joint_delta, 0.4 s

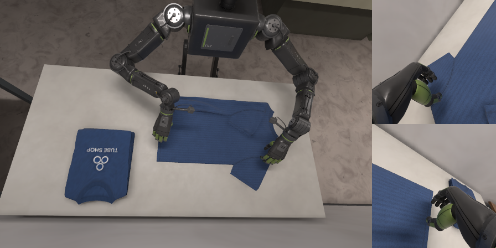R joints 54 49 -58 115 34 -88 68, 509 -229 888, 3 0 -100, 97 -25 3, 37, tips 15 21 124, 21 73 125, 4 73 125, -13 74 121, -28 75 109. L joints 56 51 -51 87 68 -61 1, 585 282 888, 3 -2 -100, -90 43 -3, 38, tips 15 -21 124, 21 -73 126, 4 -74 125, -12 -74 122, -28 -75 109. Torso joints 387. Base. Camera 730 -206 1740, -31 9 -95, -3 99 10

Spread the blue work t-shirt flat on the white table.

R523406492381435427583500t500500500i500500500m500500500r500500500l500500500 L538403482384398505585501t500500500i500500500m500500500r500500500l500500500 B500500500
